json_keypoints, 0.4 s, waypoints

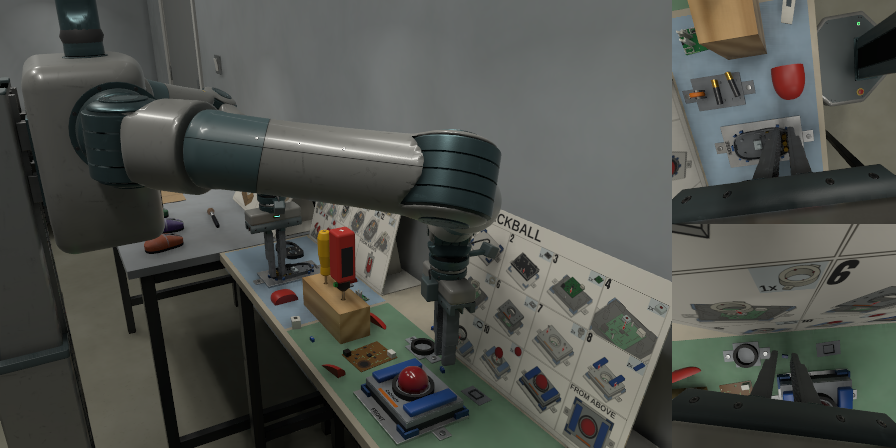R 562 -312 38, 0 0 -100, -23 -97 0, 23. L 423 196 31, 0 0 -100, -100 0 0, 14. Base. Camera -13 -1050 656, 41 84 -36, 89 -45 -3
{"right": {"points": [561.4, -311.6, 157.7, 566.6, -290.4, 37.7, 556.6, -332.7, 37.7]}, "left": {"points": [423.0, 195.3, 150.9, 406.4, 195.6, 30.9, 440.2, 195.5, 31.0]}, "base": [0.0, 0.0, 0.000]}

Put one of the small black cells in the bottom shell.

{"right": {"points": [561.3, -311.5, 157.8, 566.5, -290.3, 37.9, 556.4, -332.5, 37.8]}, "left": {"points": [443.7, 181.1, 180.2, 402.1, 187.9, 62.7, 468.3, 169.7, 58.4]}, "base": [0.0, -0.1, 0.000]}
